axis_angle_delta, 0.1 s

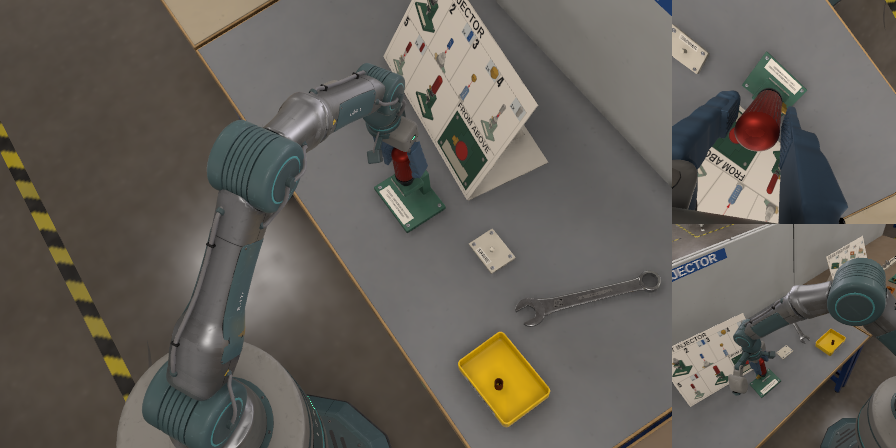R 485 409 170, 1 0 -100, -62 78 0, 54. Base. Camera 347 -415 1680, -1 43 -90, 94 -31 -16

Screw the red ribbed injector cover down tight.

position: -0.6 -0.9 0.1; rotation: -0.01 0.02 1.00 27.0
base: 0.0 0.0 0.0
